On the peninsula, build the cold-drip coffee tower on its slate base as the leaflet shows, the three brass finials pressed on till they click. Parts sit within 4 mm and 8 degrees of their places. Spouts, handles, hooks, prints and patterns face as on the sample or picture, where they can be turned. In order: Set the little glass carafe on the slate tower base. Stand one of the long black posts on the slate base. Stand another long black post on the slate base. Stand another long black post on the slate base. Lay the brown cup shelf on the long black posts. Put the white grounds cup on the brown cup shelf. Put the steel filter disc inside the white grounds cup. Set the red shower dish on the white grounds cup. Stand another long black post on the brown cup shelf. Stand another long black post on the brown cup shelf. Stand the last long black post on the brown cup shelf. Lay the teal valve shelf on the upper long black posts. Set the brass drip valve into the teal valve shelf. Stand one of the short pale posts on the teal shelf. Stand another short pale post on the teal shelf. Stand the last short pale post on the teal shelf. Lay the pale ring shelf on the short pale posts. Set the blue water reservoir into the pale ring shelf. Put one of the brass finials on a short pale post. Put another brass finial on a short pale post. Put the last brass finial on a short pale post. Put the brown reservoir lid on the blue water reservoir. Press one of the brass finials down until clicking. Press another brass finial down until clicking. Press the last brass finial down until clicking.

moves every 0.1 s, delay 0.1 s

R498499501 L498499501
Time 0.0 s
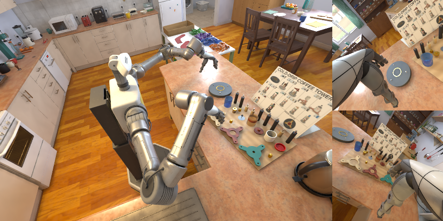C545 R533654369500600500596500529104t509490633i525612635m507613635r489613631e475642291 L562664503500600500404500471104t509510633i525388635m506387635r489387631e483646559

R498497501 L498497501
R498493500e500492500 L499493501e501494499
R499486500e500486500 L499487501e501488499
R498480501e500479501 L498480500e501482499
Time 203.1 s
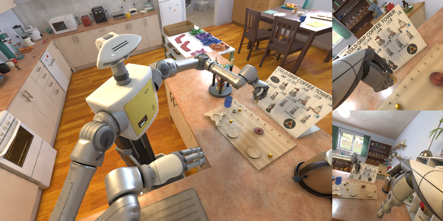C545 R501631311545577546585448504104t509490633i525612635m507613635r489613631e392646246 L629685438501600499402501483013t516464634i526436635m506435635r489454560e545644499

L473475546500498500500t499488496
L473476546500497500500t500483494i498510496m500508496
L475477543t501474490i498514495m500512495
L476478540500498501500t502467486i497517493m500515493
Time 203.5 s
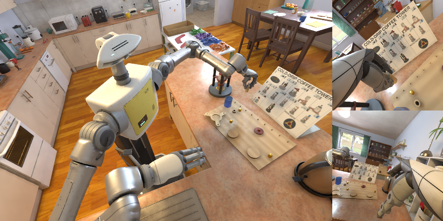C545 R501631311545577546585448504104t509490633i525612635m507613635r489613631e392646246 L618675457502600499402501479013t516465634i526436635m506435635r489454560e532626516

L478479535t502466485i496518493m500516493e470455517
L479481531t502466485m499517492e471486515
L480482531501498500500t502470487i497516493m499515493e470514517
Re502500500 L478481538500497500500t501474490i498515494m499513494e467525517
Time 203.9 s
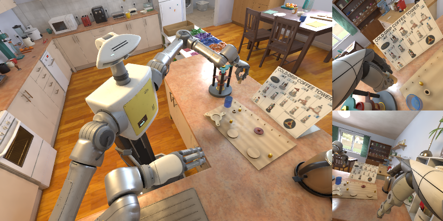C545 R501631311545577546585448504104t509490633i525612635m507613635r489613631e392646246 L609667471501600499403501478012t516464633i525436635m507435635r489454560e518611525

L475478543t500479492i498513495m500511495
L473478546501498501500t499482494i497510496m500509496
L472479546501497501500t499485495i497509497m500507497
L474485541t499486496i498508497
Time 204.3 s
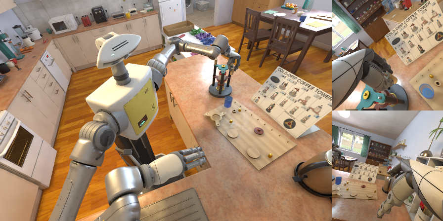C545 R501631311545577546585448504104t509490633i525612635m507613635r489613631e392646246 L599658489501600499403501475013t516465634i526436635m507435635r489454560e502622532

L478493535501498500500t499485495
L484501526t500481494i498510497m499509497
L489505518t500479493i497511496m499510496
L494504509t500476491i497512495m499511495
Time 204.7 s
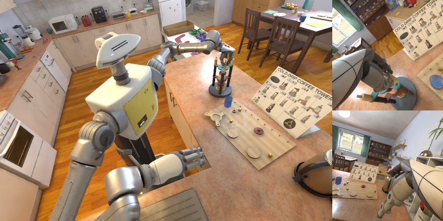C545 R501631311545577546585448504104t509490633i525612635m507613635r489613631e392646246 L591656502502600499404501472013t516465634i526436635m507435635r489454560e490631535

L497502503t500478492i497512495
Lt500479493i498511496
Lt500477492i498512496
Lt500477491
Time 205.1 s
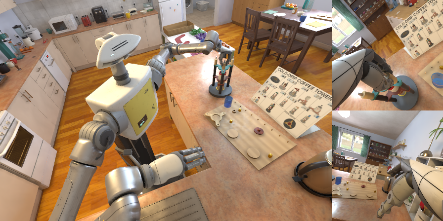C545 R501631311545577545585448504104t509490633i525612635m507613635r489613631e392646246 L591657504501600500404501472013t516465634i526436635m506435635r489454560e488632535

Lt500478492
Lt500479493m500510496
L499498499t499480493i497511496
Lt499482494m500509496
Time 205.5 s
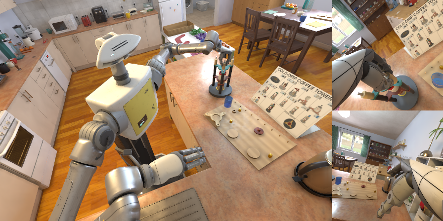C545 R501631311545577545585448504104t509490633i525612635m507613635r489613631e392646246 L590657504501600500404501472013t516465634i526436635m506435635r489454560e488632535

L498499499t499483495i498509497m500508497
Lt499484495
Lt499485495m500507497
L499500500t498487496i498508497m500506497
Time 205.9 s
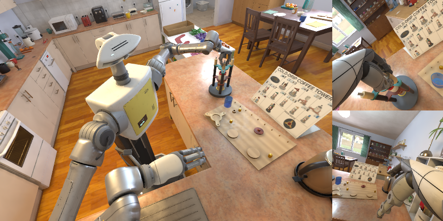C545 R501631311545577545585448504104t509490633i525612635m507613635r489613631e392646246 L590657503501600500404501472013t516465634i526436635m507435635r489454560e488632535

L500501499501500500500t498488496i498507497
L500503499502500499500t498486495i498508497m500507497
L499505499t499483494i498509497m500508497e500498500
L498506500t500476491i498512495m500511495
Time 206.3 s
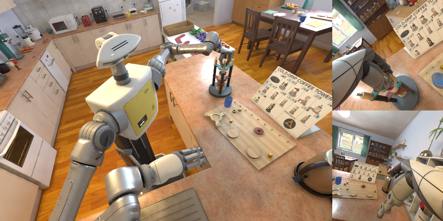C545 R501631311545577545585448504104t509490633i525612635m507613635r489613631e392646246 L591658503502600501404502472014t516465634i525436635m507435635r489454560e488632535

L498505500t501470488i497516494m499514494
L498506500t501470488m499514493
L499509500t501470488
L499511500t500473489i497515494m500513494
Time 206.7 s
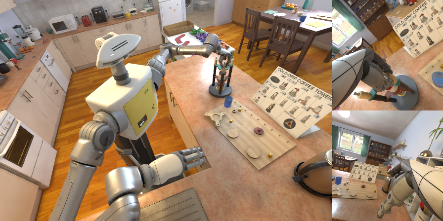C545 R501631311545577545585448504104t509490633i525612635m507613635r489613631e392646246 L591661503502600501404502472012t516464634i526436635m506435635r489454560e488632535

L498511500t500475491i498513495m500512495
L498510501t499477492m500511496
L499509501t499479493i498512496m500510496
Lt499481493i497510496m500509496
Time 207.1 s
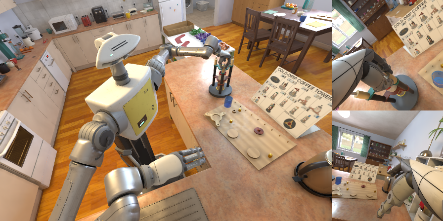C545 R501631311545577546585448504104t509490633i525612635m507613635r489613631e392646246 L591664503503600502404503472012t516465634i526437635m507435635r489454560e487634535

Lt498483494i497509497m500508497
Lt498483494
Lt499478492i498511496m499510496
L498505501t500471488i498514494m499513494
L498504501t500482494i498508497m500508497
L498501501t500497500i499501500m500501500
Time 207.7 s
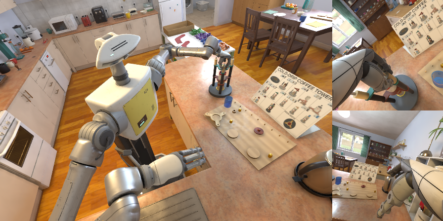C545 R501631311545577546585448504104t509490633i525612635m507613635r489613631e393646246 L591664503503600502404503472012t516465633i526437635m507435635r489454560e487634535

L499499501t500501500i499499500m500499500
L499499501t500501500i500499500
Lt500501500m500499500
L498498500t500501500i500499500
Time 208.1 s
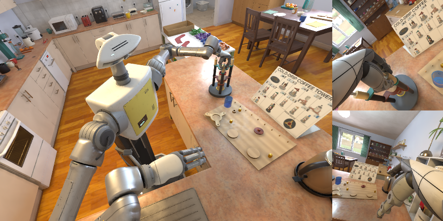C545 R501631311545577545585448504104t509490633i525612635m507613635r489613631e392646246 L591664503502600501404502472017t516467634i525435635m507433635r489454560e487634535

L498496500t499504500i500496500m500496500
L498490500t499508500i500489500m500491500r500502504
L498483500t498510500i500487500m500488500r500503507
L499475500t498511500i500487500m500488500r500503507
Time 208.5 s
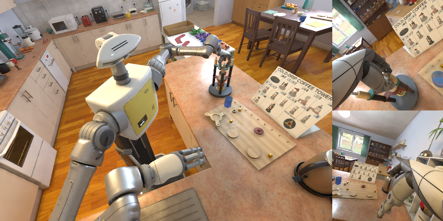C545 R501631311545577545585448504104t509490633i525612635m507613635r489613631e392646246 L591662503502600501404502472029t515473634i526428635m507427635r489455562e487633535

L498472498t498511500i500489500m500489500r500501506
L496475493500501500500t498511500i500489500m500490500r500500505
L495485488500504500500t498511500i500489500m500490500e505491500
L493498483500508501500t498511500i500489500m500489500e499497501
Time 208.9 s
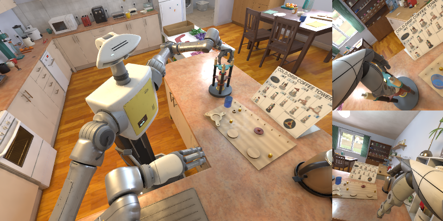C545 R501631311545577546585448504104t509490633i525612635m507613635r489613631e392646246 L590652501502600501404502474057t513486634i526413635m507413635r489457570e489630535

L491510479500511501500t498511500i500489500m500489500e498501500
L490518475500514500500t498511499i500489500m500489500
L489524472500516500500t498511499i500489500m500489500
L488528470499518500500t498511499i500489500m500489500
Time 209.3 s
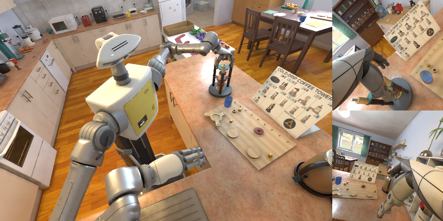C545 R501631311545577545585448504104t509490633i525612635m507613635r489613631e392646246 L587657492502600502400502491085t510500634i526398635m507399635r489457571e488630535

L488531469499518500500t499509500i500491500m500490500
L488533469499518500500
L488533469500518500500
L488534470499518501500
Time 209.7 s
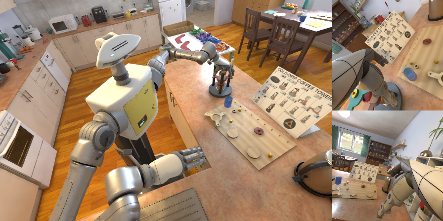C545 R501631311545577545585448504104t509490633i525612635m507613635r489613631e392646246 L582671479501600501401501517104t509510633i526389635m507388636r489457571e486636535

L488534470499518501500
L488535469499519500500
L488535469499519500500
L488535470499518500500
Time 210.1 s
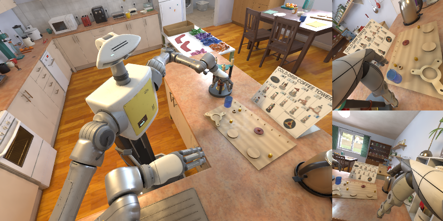C545 R501631311545577545585448504104t509490633i525612635m507613635r489613631e392646246 L578685466501600501410500543104t509510633i526389635m507387635r489457571e486640533

L488536470499518500500
L489537469499518500500
L489537469499518500500
L489537470500518500500
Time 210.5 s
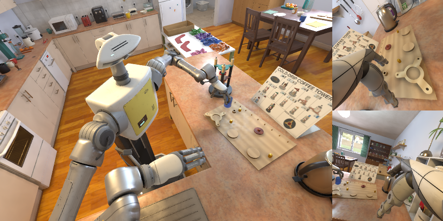C545 R501631311545577545585448504104t509490633i525612635m507613635r489613631e392646246 L573701452501600500424500565104t509510633i526389635m507387635r489457571e491645531

L489535472500517501500
L490532476499514501500
L492526481499509500500
L494519487499505500500
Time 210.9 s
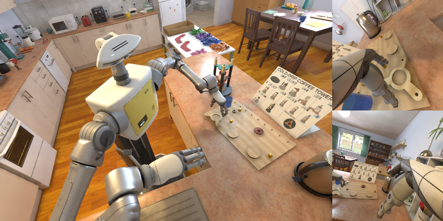C545 R501631311545577545585448504104t509490633i525612635m507613635r489613631e392646246 L569716441500600500441500580104t509510633i526389635m507387635r489457571e497651528

L496512493500502500500
L498505497
hold
hold
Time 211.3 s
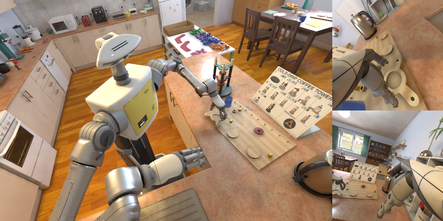C545 R501631311545577546585448504104t509490633i525612635m507613635r489613631e392646246 L568720438500600500443500582104t509510633i526389635m507387635r489457571e498656525

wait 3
L500500501
hold
hold
L499499501
hold
L499501501t501495501i500501500m500503500
L499507500t501491501i500504500m500506500
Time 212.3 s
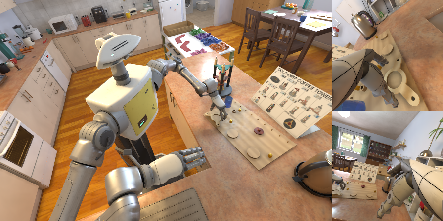C545 R501631311545577546585448504104t509490633i525612635m507613635r489613631e392646246 L568720438500600500443500582104t509510633i526389635m507387635r489457571e498656525

L499512500t502489501i500507500m500509500
L499513500t502489500i500505499m500510500
L499512500t502490500m500511500
L499509501t500497500i500505499m500510500
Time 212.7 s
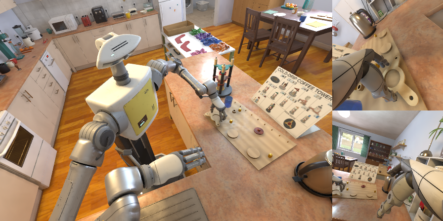C545 R501631311545577546585448504104t509490633i525612635m507613635r489613631e392646246 L568725438500600500443500582085t511498634i525398637m507396635r489457571e497658524

L499505501t500501500i500507500m500505500
Li500499500m500499500
Lt501489500i500499500m500503500r500500499
L499499500t501478499i500506500m500508499r500500497
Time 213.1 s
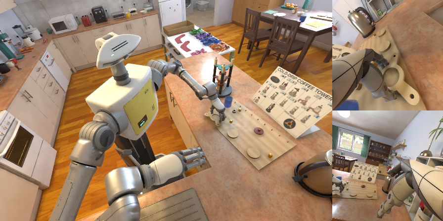C545 R501631311545577546585448504104t509490633i525612635m507613635r489613631e392646246 L568727439500600500443500582077t511497634i525402636m507404635r489457571e497660523

Lt502469497i499514501m500514498
Lt501473497i499515501m499514498r500500497
Lt501472496i499517500m499517498r500500497
L499497500t501472496r500500497
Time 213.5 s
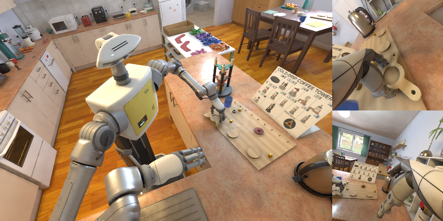C545 R501631311545577546585448504104t509490633i525612635m507613635r489613631e392646246 L568727439500600500443500582071t512490634i525401636m507405635r489457568e497660523

L499491501t501471496r500500497
L500483503t501470496m500514498r500499497
L501473507500499500500t501470496r500499497
L503464514500496500500t501470496r500499497
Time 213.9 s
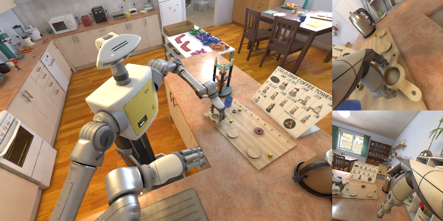C545 R501631311545577546585448504104t509490633i525612635m507613635r489613631e392646246 L568724439500600500443500582071t512491634i525403636m507407635r489456564e497657524

L505457521500490500500t501470496r500499498
L506453526500485500500t501470496
L507453528500482500500t501470496r500498499
L508453529500481500500t501470496
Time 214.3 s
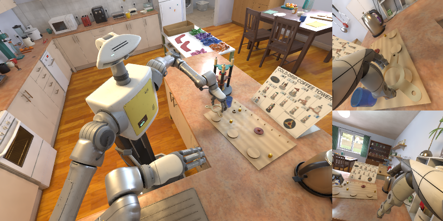C545 R501631311545577546585448504104t509490633i525612635m507613635r489613631e392646246 L571707447500600500433500574071t512491634i525403636m507407635r489455561e495645530

L508454529500481500500t501470496
L508455529500481500500t501470496
L508456530500481500500t501470496
L508456530501481500500t501470496
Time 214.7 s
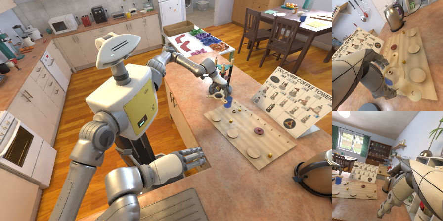C545 R501631311545577546585448504104t509490633i525612635m507613635r489613631e392646246 L574688459500600499415501553071t512491634i525403636m507407635r489453560e488637534

L508457530501481500500t501470496
L508457530501481500500t501470496
L508457530501481500500t501470496
L508457530500481500500t501470496
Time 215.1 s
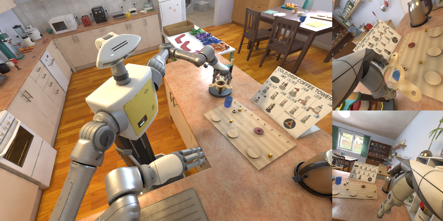C545 R501631311545577546585448504104t509490633i525612635m507613635r489613631e392646246 L578670471500600499404500528071t512491634i525403636m507407635r489453560e486632535

L508459530500481501500t501470496
L508463530501481501500t500470496
L508470530501480500500t500470496
L508478530501480500500t500470496
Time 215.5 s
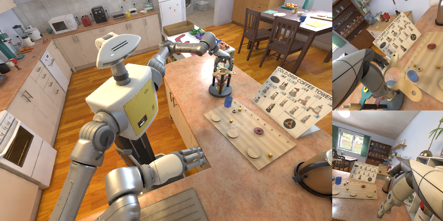C545 R501631311545577546585448504104t509490633i525612635m507613635r489613631e392646246 L582653484500600499400500501071t512491634i525403636m507407635r489453560e487627535

L508486530501481500500t500470496
L508492530500481500500t500470496
L507497530500480500500t500470496
L507500530501481500500t500470496
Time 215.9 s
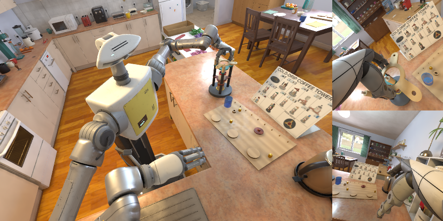C545 R501631311545577546585448504104t509490633i525612635m507613635r489613631e392646246 L586646496500600498404500473071t512491634i525403636m507407635r489453560e489625535

L507502529501481500500t500470496
L508502529501481500500t500470496e506492499
L507502529501481500500t500470496e507490499
L507504528500482500500t500470496e506493499
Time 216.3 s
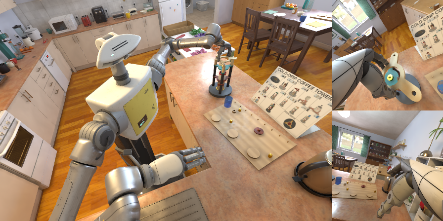C545 R501631311545577545585448504104t509490633i525612635m507613635r489613631e392646246 L589647508500600499415499447071t512491634i525403636m507407635r489453560e491623535

L506505526500485500500t500470496e506494499
L505504522501488499500t500470496e505496499
L503506517501492500500t500470496e503500499
L502504511t500470496e500499500
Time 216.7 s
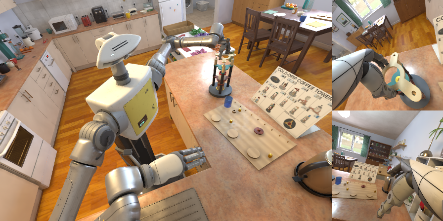C545 R501631311545577545585448504104t509490633i525612635m507613635r489613631e392646246 L593649519500600498429499429071t512491634i525403636m507407635r489453560e493620535

L500503506t500470496
Lt500470496
L499497499501499499500t500470496
Lt500470496
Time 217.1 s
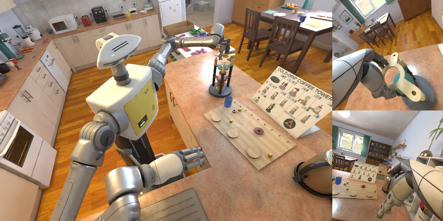C545 R501631311545577545585448504104t509490633i525612635m507613635r489613631e393646246 L594651523500600499431499427071t512491634i525403636m507407635r489453560e494620535

L498499499500500500500t500470496
Lt500470496
L499501499500500499500t499470496
L500503499t499470496
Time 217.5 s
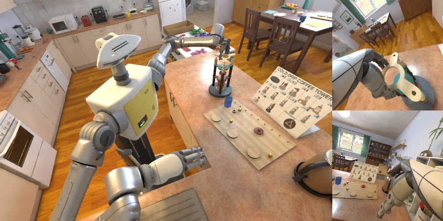C545 R501631311545577545585448504104t509490633i525612635m507613635r489613631e393646246 L594651522500600499432500427071t512491634i525403636m507407635r489453560e494620535

L500505499t499470496
L499504499t499470496
L499504500t499470496
L498506500t499470496
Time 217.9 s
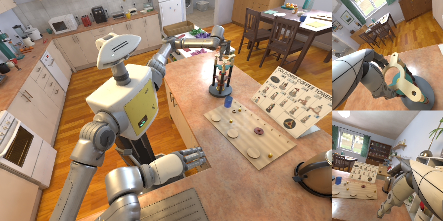C545 R501631311545577545585448504104t509490633i525612635m507613635r489613631e393646246 L594653522501600499432500427071t512491634i525403636m507407635r489453560e494621535

L498510500t499470496
L498511501t499470496
L499509501t499470496
L499507500t499470496
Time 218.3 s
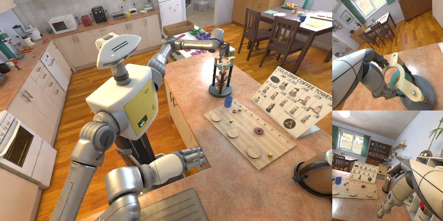C545 R501631311545577545585448504104t509490633i525612635m507613635r489613631e393646246 L594658522501600499432500427070t512491634i525403636m507407635r489453560e493622535

L498504500t499470496
L498502500499500500500t499470496
Lt499470496
Lt499470496
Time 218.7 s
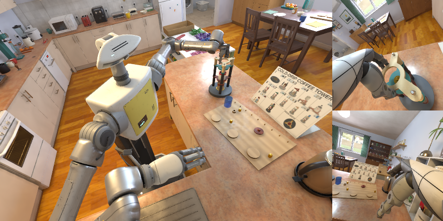C545 R501631311545577545585448504104t509490633i525612635m507613635r489613631e393646246 L594659522501600499432500427070t512491634i526403636m507407635r489453560e493623535

Lt499470496
Lt499470496
Lt499482498i500509500m500508499
L498500500t500497500i500501500m500502500
L498499500t500501500i500499500m500499500
hold
Lt500500501i500499500m500499500
Lt500501500i500499500m500499500
L499498500t499503500i500496500m500496500
L499497500t499508499i500492500m500491500r500502504
L499495500t499508500i500492500m500491500r500503507
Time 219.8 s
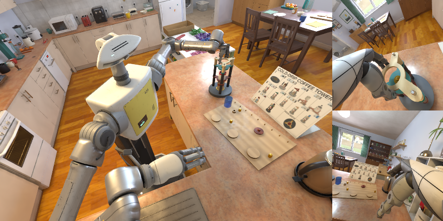C545 R501631311545577545585448504104t509490633i525612635m507613635r489613631e393646246 L594659522501600498432499427079t511496634i526399636m507403635r489453561e493623535

L498490500r500503507
L498484498i500499500r500501506
L499478494i500502500r500500504
L499477487500502500500i500503500
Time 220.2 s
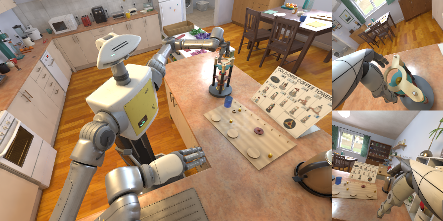C545 R501631311545577545585448504104t509490633i525612635m507613635r489613631e393646246 L594654522501600498432499427093t510503634i526392636m507395635r489457569e493622535

L500481475501504500500e508487498
L501489464501506500500r500500501
L501496456500508500500
L500504454500509500500
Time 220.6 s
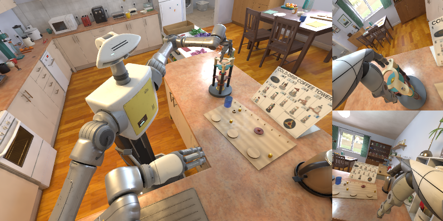C545 R501631311545577545585448504104t509490633i525612635m507613635r489613631e392646246 L595648510501600499427500432092t510503634i526395636m507395635r489456571e497618534

L500515459500508500500
L500525463499507500500e511490496
L500535466499506500500e512489495
L500541468499506500500e514488494
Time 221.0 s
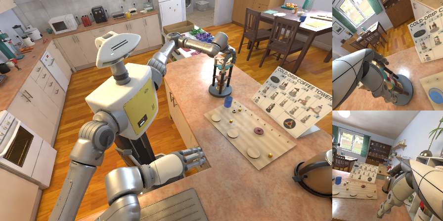C545 R501631311545577545585448504104t509490633i525612635m507613635r489613631e392646247 L595656493501600500420500440092t510503634i526395636m507395635r489456571e502614532

L500546471500506500500e516487493
L501546473500505500500
L500547474499505500500
L500543476499505500500e530472481
